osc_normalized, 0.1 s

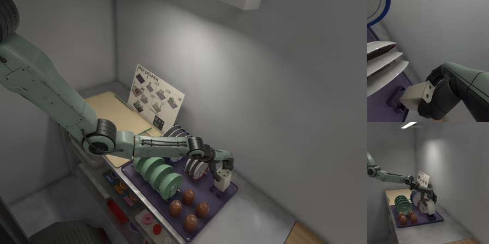R 710 -360 946, 17 -47 -87, 99 8 14, 51, tips 20 20 149, 31 90 150, 8 90 150, -14 52 67. Base. Camera 60 -622 1729, 59 51 -63, 74 -65 16

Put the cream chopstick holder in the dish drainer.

[0.000, 0.000, 0.000, 0.000, 0.000, 0.000, 0.37, 0.000, 0.000, 0.000, 0.000, 0.000, 0.000, 0.000, 0.000, 0.000, 0.000, 0.000, 0.000, 0.000, 0.000, 0.000]
